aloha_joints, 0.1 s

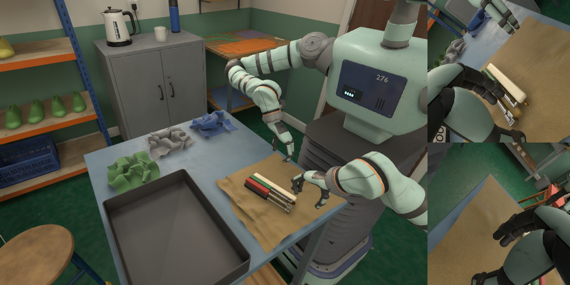R joints 55 58 -53 132 95 -72 12, 351 -76 62, 0 -1 -100, 6 100 -1, 48, tips 13 9 105, 18 70 105, 4 70 105. L joints 43 43 -25 116 109 -98 0, 432 107 76, 2 -4 -100, -7 100 -4, 48, tips 13 -9 105, 18 -69 105, 3 -70 105. Torso joints 200. Base. Camera 861 334 576, -41 -68 -60, -85 52 -1
[0.743, 0.749, -0.435, 2.020, 1.898, -1.712, -0.001, 0.59, 0.013, -0.009, 0.105, 0.018, -0.069, 0.105, 0.003, -0.070, 0.105, 0.968, 1.016, -0.925, 2.306, 1.666, -1.254, 0.202, 0.59, 0.013, 0.009, 0.105, 0.018, 0.070, 0.105, 0.004, 0.070, 0.105, 0.200, 0.000, 0.000, 0.000]

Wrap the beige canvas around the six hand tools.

[0.741, 0.766, -0.447, 2.050, 1.910, -1.713, 0.033, 0.60, 0.013, -0.009, 0.105, 0.018, -0.070, 0.105, 0.003, -0.070, 0.105, 0.946, 1.035, -0.908, 2.298, 1.694, -1.230, 0.136, 0.60, 0.013, 0.009, 0.105, 0.018, 0.070, 0.105, 0.004, 0.069, 0.105, 0.200, 0.000, 0.000, 0.000]
